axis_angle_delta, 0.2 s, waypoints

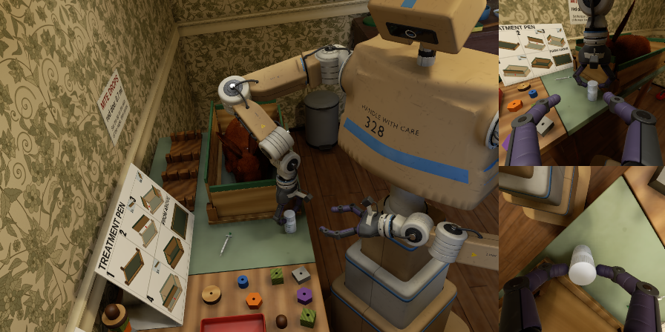R 267 -235 56, 0 0 -100, 99 17 0, 37, tips 0 -27 130, 0 27 131. L 249 -79 150, 34 -90 -26, -94 -35 0, 67, tips 0 42 146, 0 -41 146. Base. Camera 845 469 984, -43 -67 -61, -78 62 -12

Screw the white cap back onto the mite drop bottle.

right position: 0.0 0.1 0.4; gripper: 5.9; thumb: 0.0 -1.1 0.3; index: 0.0 1.1 0.4
left position: 0.0 0.0 0.0; gripper: 6.7; thumb: 0.0 0.0 0.0; index: 0.0 0.0 0.0
